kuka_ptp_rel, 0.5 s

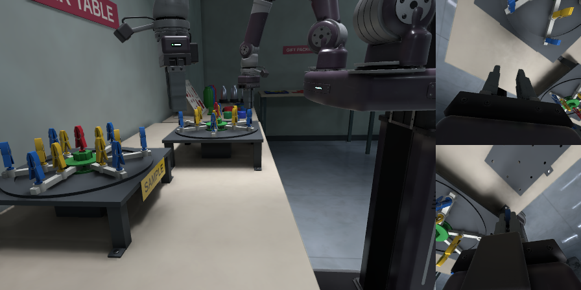R joints 35 11 40 108 0 20 2, 312 -368 154, 1 -1 -100, -61 -79 0, 11. L joints 6 5 62 58 0 56 -164, 474 233 234, -1 0 -100, 37 -93 0, 36. Torso joints 729. Base. Camera 347 750 291, 9 -96 -27, -100 -8 -3

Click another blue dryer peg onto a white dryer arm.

R: PTP_REL {A1 -20.21, A2 -9.48, A3 -0.82, A4 9.74, A5 -0.03, A6 0.42, A7 38.51}
R: GRIP(0.0)
L: PTP_REL {A1 -0.04, A2 0.08, A3 -0.04, A4 -0.06, A5 -0.02, A6 0.03, A7 0.05}
